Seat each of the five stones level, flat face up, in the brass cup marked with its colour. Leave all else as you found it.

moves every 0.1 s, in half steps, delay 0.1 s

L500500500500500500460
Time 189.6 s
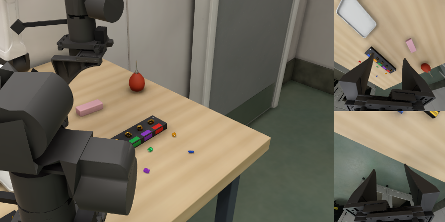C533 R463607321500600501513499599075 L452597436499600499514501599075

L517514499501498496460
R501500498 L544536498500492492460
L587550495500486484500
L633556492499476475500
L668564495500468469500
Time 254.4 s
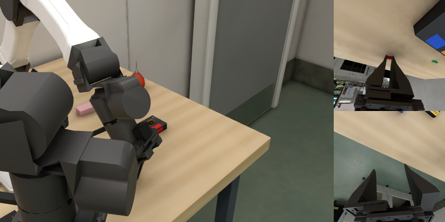C533 R463607320500600501514499599075 L491634393543589483542497591013

L512388628506538522500
L520396651506542522500
L519420661508544523500
L513454661513546527500
L507490660517546530500
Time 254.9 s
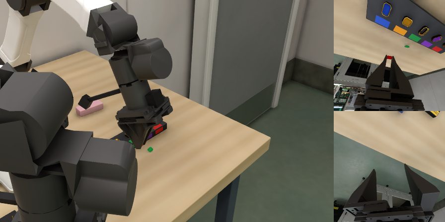C533 R463607320500600501514499599075 L495621411532593483553498585013

L507514652516544532500
L513522630513538527500
L516530606511530520500
L506544576509520519500
L491550547507512519500
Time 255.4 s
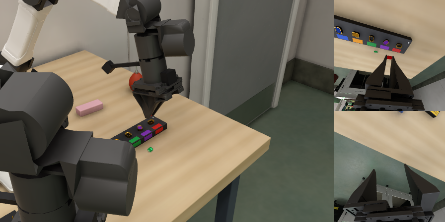C533 R463607320500600501514499599075 L498621437517598487567499575013

L485542525
hold
L482528505501502511500
hold
hold
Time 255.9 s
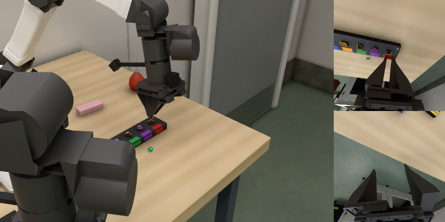C533 R463607321500600501514499599075 L498625442512599489570499572013

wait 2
L492528498498502506500
L495534495496502505500
L495536495
L495536495
L497534497
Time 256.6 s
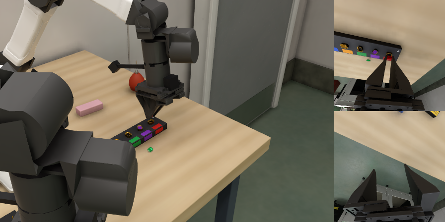C533 R463607320500600501514499599075 L497627442511599489570500572013

L494532498498502506500
hold
L494526500
hold
hold
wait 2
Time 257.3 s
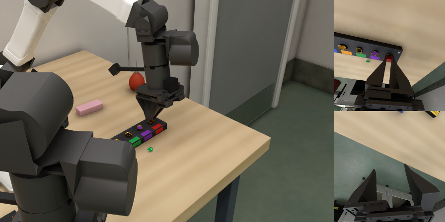C533 R463607320500600501514499599075 L497628442511599488570501572013

hold
L494522500498502506510
L494522500498502506507
hold
hold
L490510506506500510500
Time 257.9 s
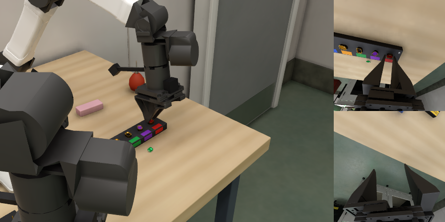C533 R463607320500600501514499599075 L497628442511599488570501571020

L482492514516500517500
L477482516525500524500
L482478514532498528500
L490484507532498526500
L492498500526498520500
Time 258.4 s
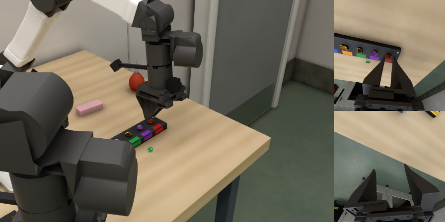C533 R463607320500600501514499599075 L497626443505600494570501571020

L491512495518500516500
L490516497511500511500
hold
L501508498
hold
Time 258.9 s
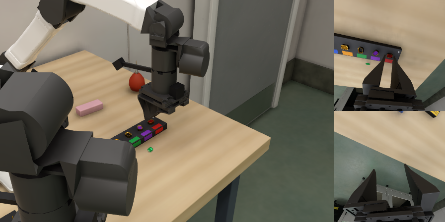C533 R463607320500600501514499599075 L496626442498600501570500571020

hold
L502508499
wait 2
L502514499504500501486
L502520499
L498528501507498506500
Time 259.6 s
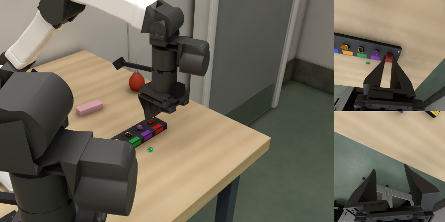C533 R463607320500600501514499599075 L497626442499600501570500571007

L491536504508498508500
L488550507509498513500
L485558508510500515500
L486552506
L488542507507500510500
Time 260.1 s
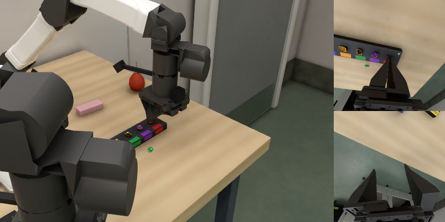C533 R463607320500600501514499599075 L496628442496600502570501572003

L499500502502500499500
L509458498499500489500
L511448497497500487500
L511448497
hold
L511452497497500487500
hold
